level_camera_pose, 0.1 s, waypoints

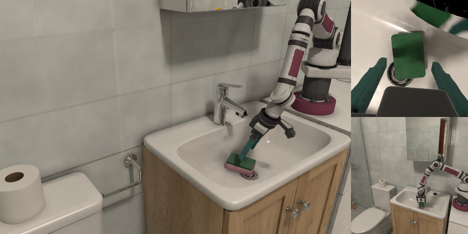R 257 556 938, -29 92 25, 60 -3 80, 75. Camera 638, 0 42 91, 100 -1 0
R564639484471592525560497580075

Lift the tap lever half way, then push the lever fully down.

R564626484468589532565496576063
